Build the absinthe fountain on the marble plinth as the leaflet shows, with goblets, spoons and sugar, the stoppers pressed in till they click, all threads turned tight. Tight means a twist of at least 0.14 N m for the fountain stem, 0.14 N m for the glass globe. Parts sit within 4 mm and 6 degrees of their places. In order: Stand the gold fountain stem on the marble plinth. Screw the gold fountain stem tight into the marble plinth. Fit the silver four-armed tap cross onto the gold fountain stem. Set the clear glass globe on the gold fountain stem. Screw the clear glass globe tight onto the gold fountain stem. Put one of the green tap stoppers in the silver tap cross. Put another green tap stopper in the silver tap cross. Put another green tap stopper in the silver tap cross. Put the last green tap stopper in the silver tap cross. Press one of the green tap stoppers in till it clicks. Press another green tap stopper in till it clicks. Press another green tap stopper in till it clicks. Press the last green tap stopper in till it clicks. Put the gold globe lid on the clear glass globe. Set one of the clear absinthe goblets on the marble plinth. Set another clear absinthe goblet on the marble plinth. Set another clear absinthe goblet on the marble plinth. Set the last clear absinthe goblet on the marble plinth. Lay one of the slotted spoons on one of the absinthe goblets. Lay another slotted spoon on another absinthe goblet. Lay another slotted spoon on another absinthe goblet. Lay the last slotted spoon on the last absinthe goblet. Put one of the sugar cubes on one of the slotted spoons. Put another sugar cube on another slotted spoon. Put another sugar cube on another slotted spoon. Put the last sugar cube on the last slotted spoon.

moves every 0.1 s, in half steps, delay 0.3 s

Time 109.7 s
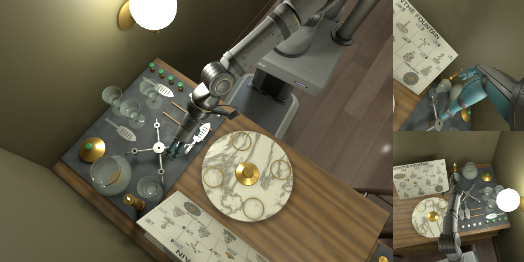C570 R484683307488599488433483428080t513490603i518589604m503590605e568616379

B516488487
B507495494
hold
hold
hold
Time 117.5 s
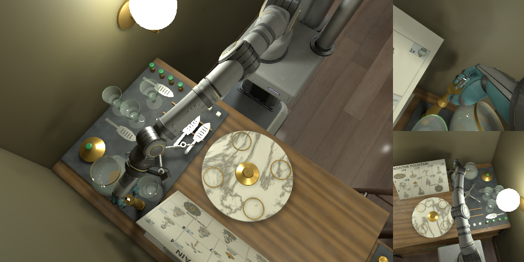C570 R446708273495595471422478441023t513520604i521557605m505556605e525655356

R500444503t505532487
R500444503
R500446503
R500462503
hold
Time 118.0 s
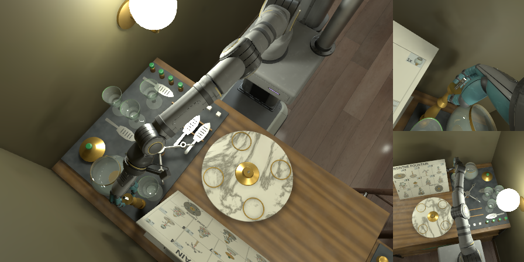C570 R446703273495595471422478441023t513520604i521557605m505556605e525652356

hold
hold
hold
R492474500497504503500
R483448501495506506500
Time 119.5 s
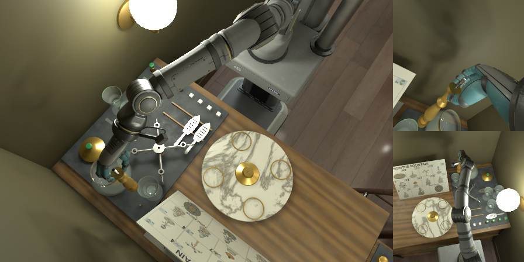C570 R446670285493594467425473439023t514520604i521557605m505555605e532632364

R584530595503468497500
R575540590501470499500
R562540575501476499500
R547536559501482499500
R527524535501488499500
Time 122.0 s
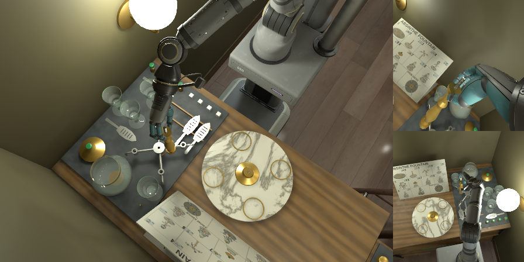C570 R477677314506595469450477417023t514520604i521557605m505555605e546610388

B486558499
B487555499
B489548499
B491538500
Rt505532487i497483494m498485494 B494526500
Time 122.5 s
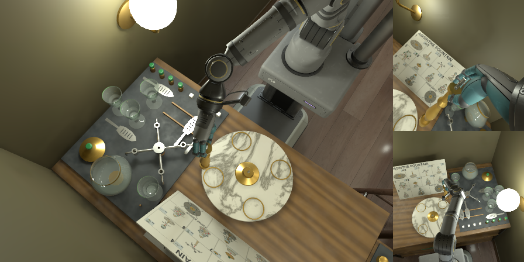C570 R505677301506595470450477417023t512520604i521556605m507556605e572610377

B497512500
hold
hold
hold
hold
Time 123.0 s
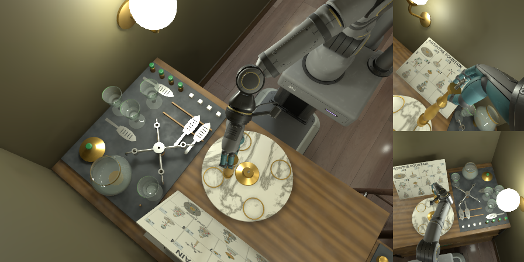C570 R519677295506595470450477417023t513520604i520557605m505555605e589610369

hold
hold
hold
R515512519500494500500
R532530537500488500500
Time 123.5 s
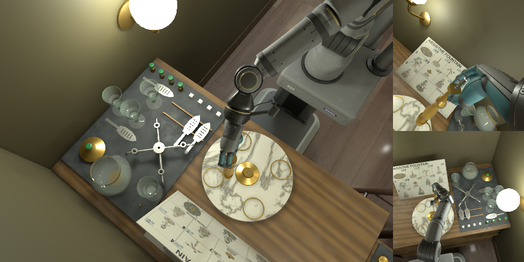C570 R519677295506595470450477417023t513520604i520557605m505555605e589610369

R548554560500484500500
R554568571500480500500
R551566565500482500500
R541556553500484500500
R526536534
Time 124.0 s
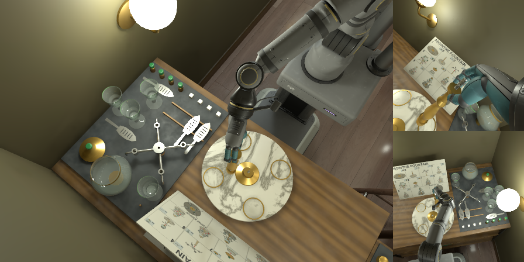C570 R524682301507595470455476414023t513520604i520557605m505555605e590609372

R514520521500494500500
hold
hold
hold
hold
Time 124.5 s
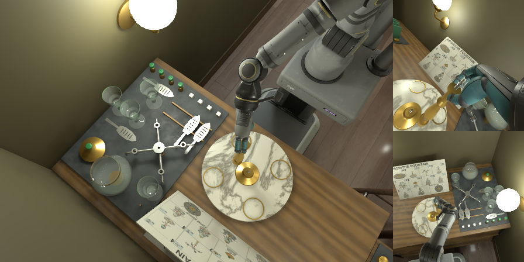C570 R531692310510595470462476411023t513520604i520557605m505555605e590608374

hold
hold
hold
R501498499
R503498497
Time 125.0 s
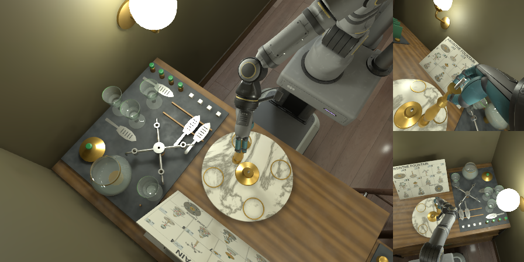C570 R531692310510595471463476410023t513520604i520557605m505555605e590608374

R510500492
R516502488
R524504479
R531506474
R534508471
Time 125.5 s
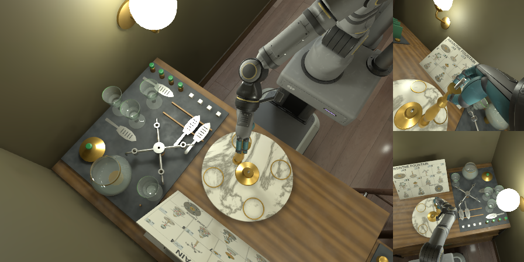C570 R531692309510595471463476410023t513520604i520557605m505555605e590608374

R537506471
R531506474
R527504479
R519502485
R511500491
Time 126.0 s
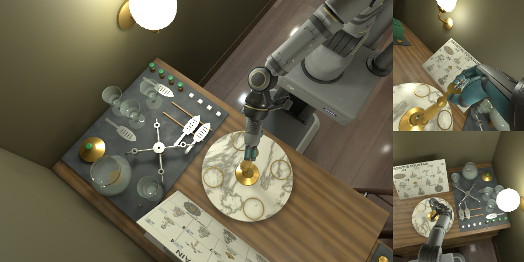C570 R538694304510595471462476410023t513520604i520557605m505555605e592607374

R505502494
R501506499
R500510500
R500510500
hold
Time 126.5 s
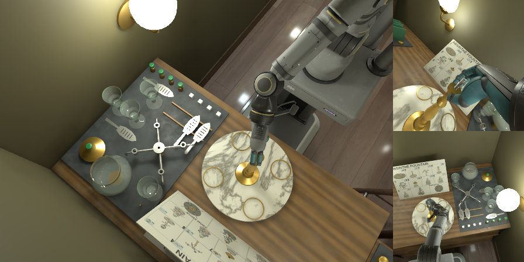C570 R541695301510595471462476410023t513520604i520557605m505555605e593607374

R499504501
hold
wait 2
R500496500
R500492500
R501492499
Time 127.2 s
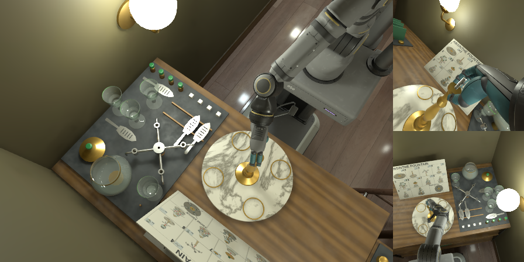C570 R541697302510595470463476410023t513520604i520557605m505555605e592608373

R501494499
R501500499
R501506499
hold
hold
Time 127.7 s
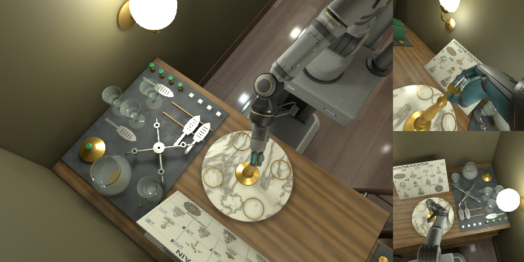C570 R541696301510595471463476410023t513520604i520557605m505555605e593608373

hold
hold
R499504501t503527490i497484495m500488495
R499510501t502520494i498489496m500491496
R499510501t500507499i499496499m500497499
R499506501500502500500t499500500i501500500m499500500
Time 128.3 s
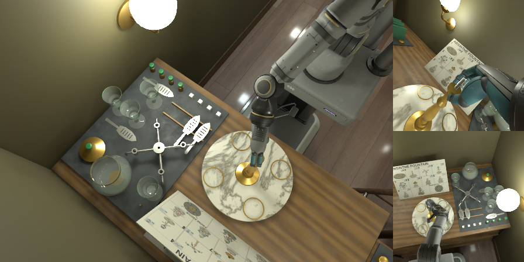C570 R541697301510595471463476410023t513520604i520557605m505555605e592608373

Rt499500499i500502500m500502500
Rt499500499i500502500m500503500
R497500500500500500500t500499500i500502500m500503500
R500500500501498501500t500496500i500505500m500506500
R501498499506498503500t499492500i500509500m500510500
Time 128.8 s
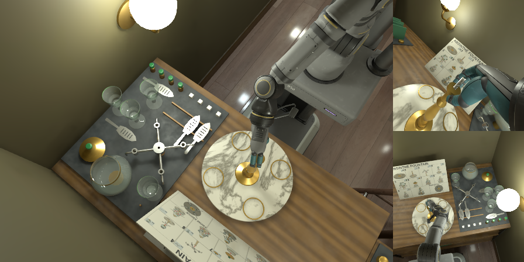C570 R542699301510595470462476411028t514517604i520559605m505556605e592608372

R503498497514500505500t499494500i500507500
R504496496523502507500t499497500
R504496496530502508500
R504494496533502511500
R501494496533502511500
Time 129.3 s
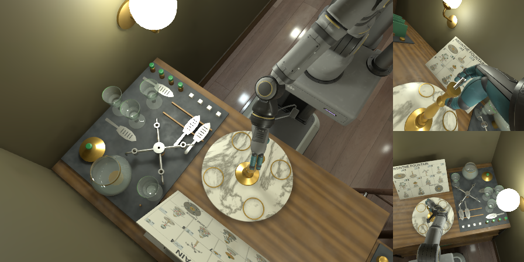C570 R542699301508596475463480410044t513510604i520567605m505567605e592608372

R501494496527504511500
R501494496522496509500
R501496499513462506500
R500498500507420504500
R499500501501388501500
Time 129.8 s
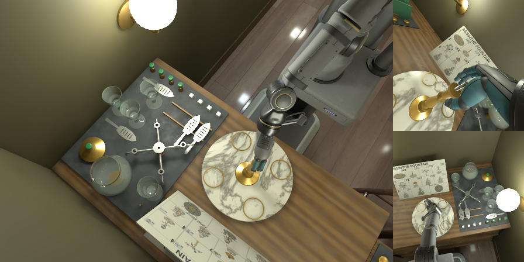C570 R543698301502600496462497408045t513510604i520567605m505568605e595607372

R497500500499372499500
R497498500499368499500
R499498501499368499500
R500500503499366499500
R500500503500366497500e439568436
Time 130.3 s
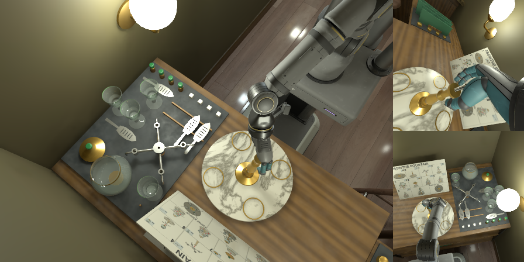C570 R543698301500600501522501402045t513510604i520567605m505568605e589610367

R499500504500366497500
R499500504501368499500t500503500i500497500m500497500
R500500503501368499500t500506500i500495500m500495500
R499500501501374499500m500495500
R500498500501408499500t500505500i500495500m500495500
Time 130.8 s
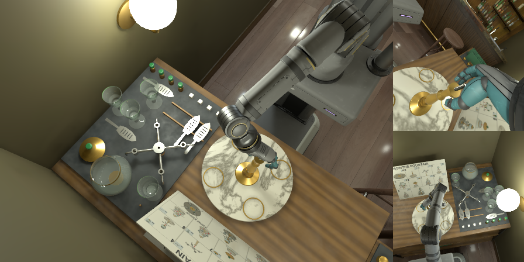C570 R543698301499600500587500451045t513510604i520567605m505568605e576622355

R500498500500446500500t500504500i500495500m500495500
R499498501500476500500t500504500i500495500m500495500
Ri500495500m500495500
R499500501500494500500t500499500i499495500m501500500
R499500501500504500500t500503499i499498499m500498499
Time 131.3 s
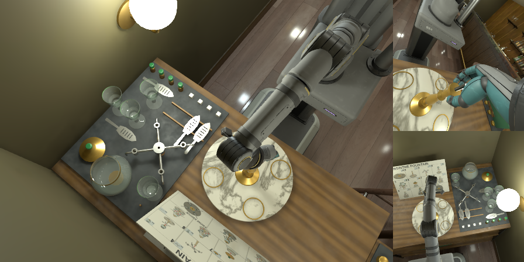C570 R543698301500600500597500526030t513517604i520560605m505560605e571634346

R499500501500542500500t501510498i499496499m500496498
R499500499500586500500t501516496i499494498m500493497
R499498499500618500500t502516496i499493498m500492497e521438546
R500498500499634499500i499492498
R499498499499640499500
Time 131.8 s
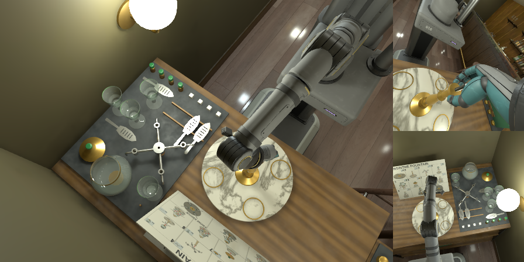C570 R543698301500600500598500518026t512519604i520558605m505558605e571634347

R499498499500642500500m499492498
R499498499500644500500
R499498499500644500500
R497498500500642500500
R497498500500640500500
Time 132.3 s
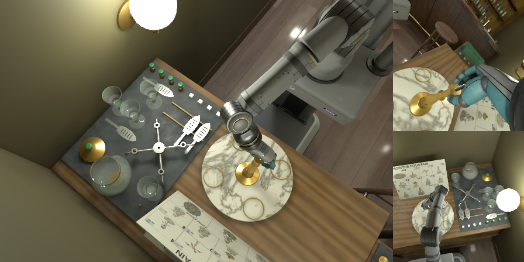C570 R543698301500600500574500432025t513519604i520557605m505558605e577620357

R499500501500634500500
R497500503500626500500
R497500503499612501500e556484518
R497500500499596501500
R497500500499584501500
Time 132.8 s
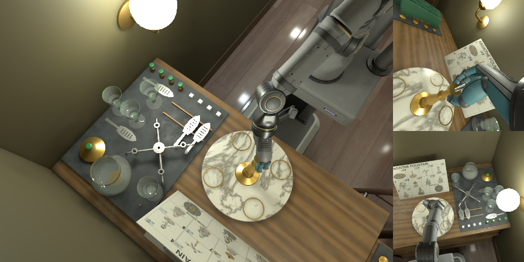C570 R543698301501600501485501401025t513519604i520557605m505557605e592609369

R499500499499578501500
R497502500500584503500t500514497
R497500500503594503500
R496496499503608506500e632568396
R496496499503622506500
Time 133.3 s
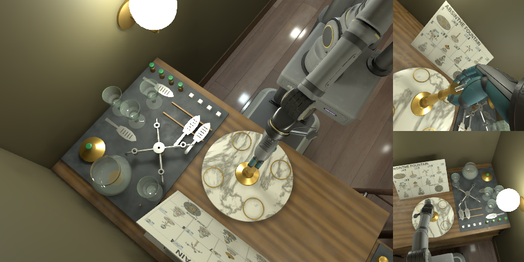C570 R543698301502600500428501430025t513520604i520557605m505558605e602607369

R497496500503632506500
R497498500502640504500
R499498501503642503500
R499500501501642501500
R499500501501642501500t502516496
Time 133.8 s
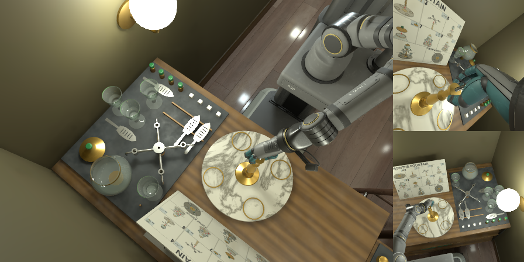C570 R542698301501600499400501502025t512519604i520557605m505557605e625620350

R499500501501642501500
R500500503503642500500
R500500503501642499500
R500500503501628499500
R500498503501590499500
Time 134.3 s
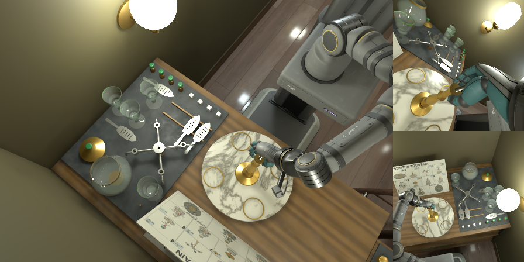C570 R542698301500600499439501579025t511519604i520557605m505558605e621640331

hold
hold
hold
hold
Rt502514497i499494499m500493498
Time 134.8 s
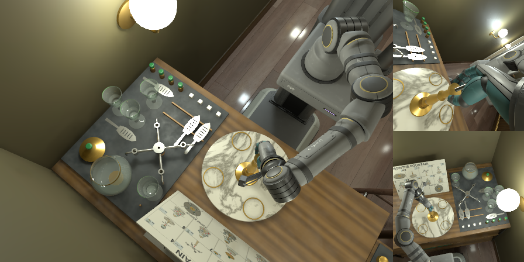C570 R542698301500600500512500599025t512519604i520557605m505558605e602649326

R499500501500498500500t501506499i500497499m500497499
R499500501500496500500t500499500i500500499m500501500
Ri500501500
R500498500500496500500t500499500i500502500m500502500
R500498500500488500500t500498500i500502500m500502500e513504498
R499500501500454500500t500496500i500504500m500504500
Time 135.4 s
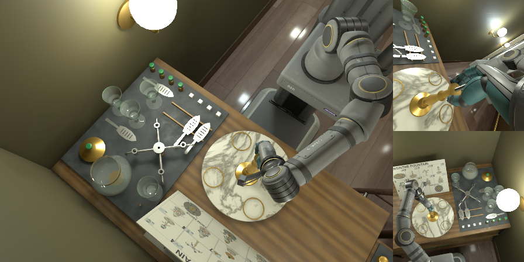C570 R542698301500600500513500599027t512518604i521557605m505558605e601649326

R497500500500412500500t500493500i500508500m500507500
R497498500500382500500t500495500
R500496500500366500500t501497500m500504500
R499498501501360501500i499502500e612438553
R499498501501358501500
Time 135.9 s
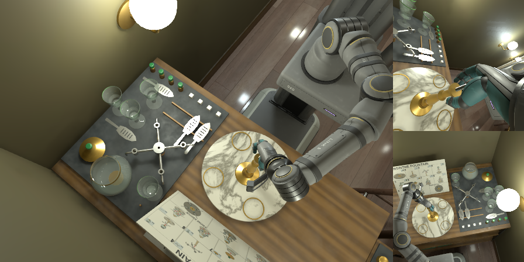C570 R542698301500600500492500600036t512514604i521563605m505563605e607648326

R499498501501358501500
R500498503501358501500
R501500501501360501500
R501502501500360503500
R500504500500364500500
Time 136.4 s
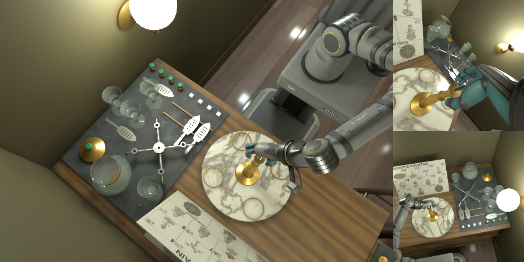C570 R542698301501600500410501543043t513511604i520567605m505567605e627635337

R500506500499368499500
R500500497497384500500
R500492497496404502500e391458590
R497486497494420503500
R499488499497430503500
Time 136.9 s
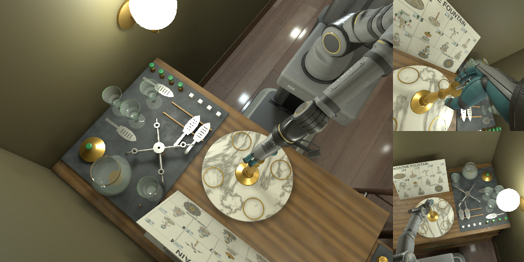C570 R543699302502600502409502459043t513511604i520567605m505567605e616612358

R497492500499426501500
R499492499497414500500
R497494497497402500500
R497496497496386499500
R497496497496374499500
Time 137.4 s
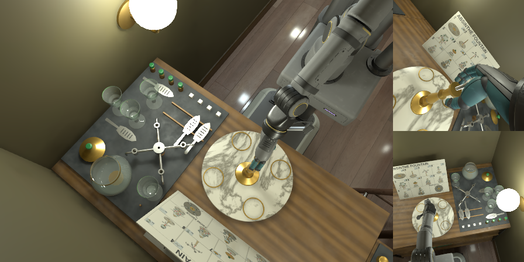C570 R543699302500600502451502413043t513511604i520567605m505567605e599607371

R499498499496364499500
R497500500497360500500
R497500503499360499500
R499502504499360499500
R499500504501360499500e442574433
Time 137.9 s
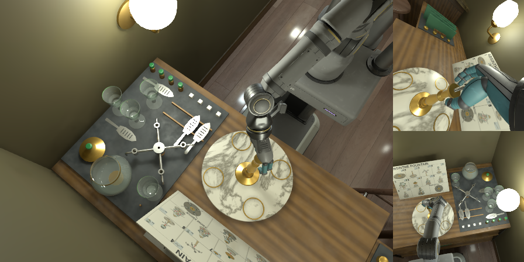C570 R543698301500600500531501405043t513511604i520567605m505567605e588611366

R499500504501360499500t500503500i500498500m500497500
R500500503501360499500t500506500i500495500m500495500
R499500501501366499500m500495500
R497500503501400499500t500505500i500495500m500495500
R499498501t500504500i500496500m500495500
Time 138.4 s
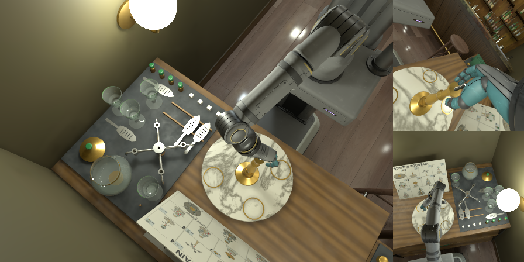C570 R543698301499600500593501464043t513512604i520567605m505567605e574624354

R500498500500476500500t500504500i500496500m500495500
Rt500504500i500496500m500495500
Rt500499500i500496500m500500499
Rt500502500i500499500m500498499
Rt500509498i500497499m500495498
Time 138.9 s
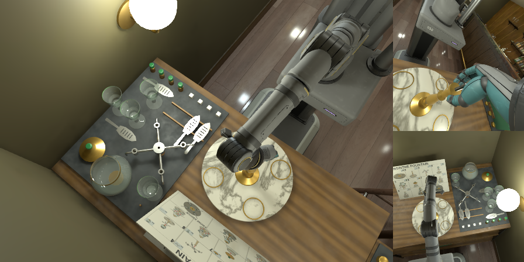C570 R543698301500600500596500526028t513518605i520560605m505559606e571634346

R499498501500498500500t501515496i499495498m500492497
Rt500512497i499495499m500494498
R499498501500496500500m500493498
hold
R499498501500496500500i500494499
R499498501500516500500
R500500500500558500500
